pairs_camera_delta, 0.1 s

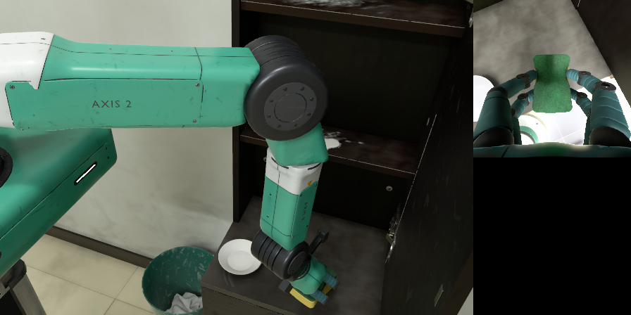R 162 264 893, 36 44 82, 72 43 -55, 44, tips 18 -30 146, 18 30 147, -18 32 147, -18 -33 147. Camera 1394, 0 -79 -61

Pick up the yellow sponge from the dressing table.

position x=+4 y=-52 z=-21 rotation rx=+0.5 ry=+1.2 rz=+0.9 grip=-3 thumb thumb_x=+0 thumb_y=+2 thumb_z=-1 index index_x=+0 index_y=-1 index_z=+0 middle middle_x=+0 middle_y=-4 middle_z=-1 ring ring_x=+0 ring_y=+5 ring_z=-1
